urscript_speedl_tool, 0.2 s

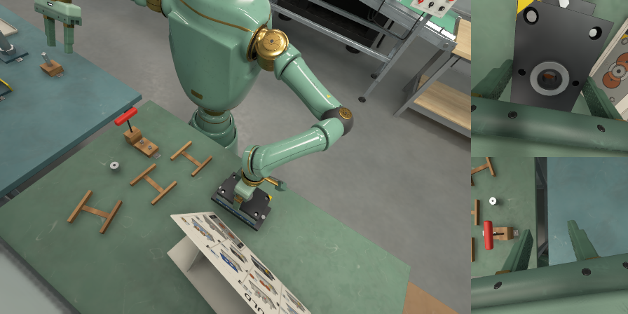R -462 488 671, -18 88 -43, -92 0 39, 51. L 133 707 322, 1 100 0, -55 1 -83, 96. Base. Camera 798, 12 83 55, 99 -14 0

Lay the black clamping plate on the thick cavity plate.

speedl(in_tool([0.000, 0.000, 0.000, 0.00, 0.00, 0.00]), a=5) # right
rq_move(138) # right
speedl(in_tool([-0.001, -0.001, 0.024, 0.00, 0.00, 0.00]), a=5) # left
rq_move(56) # left
set_base([0.000, 0.000, 0.00])
